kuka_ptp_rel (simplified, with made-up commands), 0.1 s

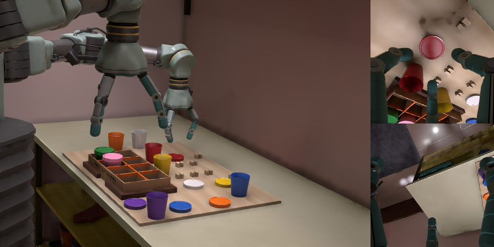R joints 112 4 -87 84 -109 119 131, 448 57 312, 0 0 -100, 0 100 0, 142, tips 0 -82 147, 71 41 147, -71 41 147. L joints 94 98 -101 66 -119 100 -32, 240 758 88, 1 0 -100, 86 52 1, 65, tips 0 41 146, 35 -20 147, -35 -20 147. Torso joints 360. Base. Camera 1019 -914 598, -40 88 -25, 90 42 6

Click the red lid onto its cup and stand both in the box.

L: PTP_REL {A1 -0.09, A2 -0.22, A3 -1.59, A4 -0.22, A5 1.63, A6 -2.02, A7 0.82}
L: GRIP(64.8)
